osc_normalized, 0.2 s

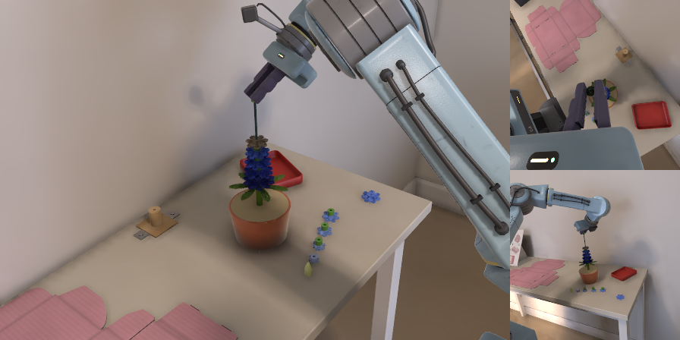R 612 -110 296, 33 69 -64, 91 -42 1, 12. Camera 64 521 665, 56 -64 -53, -77 -64 -4

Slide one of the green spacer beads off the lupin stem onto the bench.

[-0.008, -0.011, 0.155, 0.000, 0.000, 0.000, 0.73]
